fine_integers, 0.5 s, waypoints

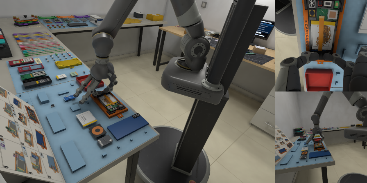R 426 258 30, 1 1 -100, 50 87 2, 13, tips 0 -19 158, 30 123 159, 0 17 160, -30 125 157. Base. Camera 47 863 534, 25 -79 -56, -92 -37 10
42579,25776,2954,8144,30298,233,1252,0,-1884,15760,3034,12298,15859,0,1698,15999,-3034,12451,15691,0,0,0

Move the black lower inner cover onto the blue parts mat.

42616,25811,2802,8134,30290,263,22,0,-1275,15741,3034,12489,15674,0,794,15986,-3034,12405,15719,-4,0,6
